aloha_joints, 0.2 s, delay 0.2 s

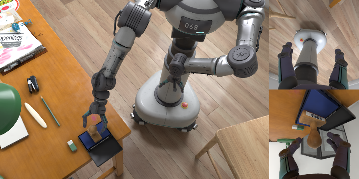R joints 114 2 -20 80 -50 18 -31, 504 -295 785, 70 -10 -71, 14 99 0, 51, tips 0 -32 96, 8 31 97, -8 31 97. L joints 87 0 60 104 79 62 18, 224 -31 687, 0 0 -100, 0 -100 0, 83, tips 0 50 96, 8 -49 97, -8 -49 97. Torso joints 211. Camera 797 -121 1577, -51 -6 -86, -18 98 3
[1.521, -0.008, 1.047, 1.814, 1.379, 1.080, 0.315, 1.00, 0.000, 0.050, 0.096, 0.008, -0.049, 0.097, -0.008, -0.049, 0.097, 1.988, 0.041, -0.344, 1.403, -0.867, 0.311, -0.547, 0.62, 0.000, -0.032, 0.096, 0.008, 0.031, 0.097, -0.008, 0.031, 0.097, 0.211]

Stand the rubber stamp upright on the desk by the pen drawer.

[1.521, -0.009, 1.047, 1.814, 1.379, 1.080, 0.314, 1.00, 0.000, 0.050, 0.096, 0.008, -0.049, 0.097, -0.008, -0.049, 0.097, 1.986, 0.043, -0.342, 1.399, -0.868, 0.310, -0.546, 0.43, 0.000, -0.022, 0.096, 0.008, 0.022, 0.097, -0.008, 0.022, 0.097, 0.211]
